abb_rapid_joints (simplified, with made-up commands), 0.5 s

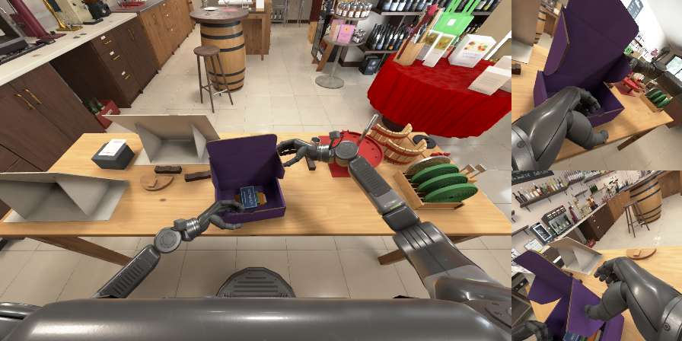R joints 33 34 -33 83 104 -51 10, 502 -92 993, -27 87 -40, 95 30 0, 59, tips 14 10 124, 21 84 126, 4 84 126, -12 84 121, -27 87 109. L joints -15 37 -24 118 82 -24 15, 303 55 909, -6 -93 -36, -100 8 -2, 45, tips 15 -17 124, 21 -77 125, 4 -77 125, -13 -77 122, -28 -79 109. Torso joints 379. Base. Head 0 52. Camera 64 -2 1465, 62 0 -78, 0 -100 0
T_ROB_R: MoveAbsJ [32.7,34.5,-32.7,83.5,103.9,-51.4,10.2], v10, fine, tool0;
T_ROB_R: g_MoveTo 58.9;
T_ROB_R: Set_thumb [13.9,9.8,124.3];
T_ROB_R: Set_index [21.1,83.7,125.6];
T_ROB_R: Set_middle [4.3,83.5,125.5];
T_ROB_R: Set_ring [-12.4,84.4,121.3];
T_ROB_R: Set_little [-27.3,86.9,109.2];
T_ROB_L: MoveAbsJ [-14.8,36.9,-23.7,117.6,82.3,-24.2,15.5], v10, fine, tool0;
T_ROB_L: g_MoveTo 44.7;
T_ROB_L: Set_thumb [15.0,-17.1,124.0];
T_ROB_L: Set_index [20.9,-76.9,125.5];
T_ROB_L: Set_middle [3.9,-76.7,125.3];
T_ROB_L: Set_ring [-12.6,-77.1,121.7];
T_ROB_L: Set_little [-28.1,-79.2,109.5];
Set_torso [378.7];
Set_base [0.0,0.0,0.0];
Set_head [0.0,51.6];

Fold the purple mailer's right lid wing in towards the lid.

T_ROB_R: MoveAbsJ [32.6,34.2,-33.2,84.2,103.1,-50.7,11.1], v20, fine, tool0;
T_ROB_R: g_MoveTo 52.6;
T_ROB_R: Set_thumb [15.3,14.9,124.2];
T_ROB_R: Set_index [21.1,78.7,125.6];
T_ROB_R: Set_middle [4.3,78.5,125.5];
T_ROB_R: Set_ring [-12.4,79.4,121.3];
T_ROB_R: Set_little [-27.3,81.9,109.2];
T_ROB_L: MoveAbsJ [-14.6,36.6,-24.0,116.0,87.8,-24.4,11.7], v20, fine, tool0;
T_ROB_L: g_MoveTo 44.3;
T_ROB_L: Set_thumb [14.9,-17.3,124.0];
T_ROB_L: Set_index [20.9,-76.7,125.5];
T_ROB_L: Set_middle [3.7,-77.0,125.5];
T_ROB_L: Set_ring [-12.6,-77.0,121.8];
T_ROB_L: Set_little [-30.1,-79.3,108.8];
Set_base [-0.1,0.0,0.0];
